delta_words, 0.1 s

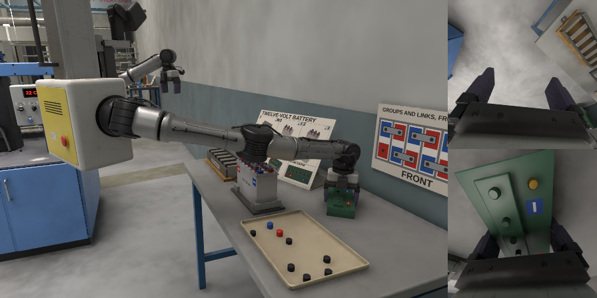R 396 454 927, 0 100 0, 94 0 -35, 84. L -281 110 1538, 0 100 0, 74 0 -68, 94. Base. Camera 477, -1 27 96, 100 3 0

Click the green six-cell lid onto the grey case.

R up 6 tipaway 0 close 8 B500500500
